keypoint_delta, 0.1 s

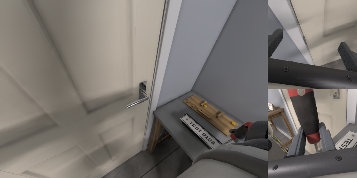R 389 381 163, -98 5 21, 21 -1 98, 27. L -480 40 -115, -23 54 81, 96 28 8, 110. Base. Head -26 41. Camera 1366, 0 66 75, 100 0 0

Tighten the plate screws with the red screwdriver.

R500503500505502526494503474 L501500501 E501500
